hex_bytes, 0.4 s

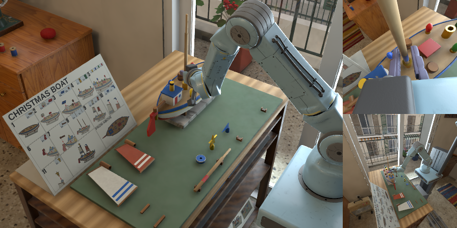R 42 861 1251, -38 34 86, 91 0 41, 21. Base. Camera 1054, 0 65 76, 100 0 0

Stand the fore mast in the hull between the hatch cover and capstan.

7C47CD5797E56C98EFB6F800800800
